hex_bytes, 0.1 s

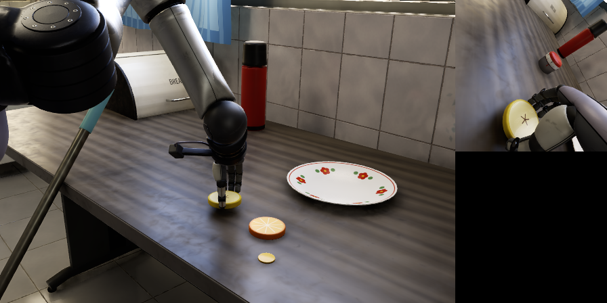R -3 375 787, 0 100 0, 11 0 99, 60, tips 13 4 104, 18 76 106, 3 76 105, -10 71 102. Camera 1156, 0 34 94, 100 -1 0

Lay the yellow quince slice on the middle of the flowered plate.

72D87E7C67FD80087B734800800800800800800800800800800800800
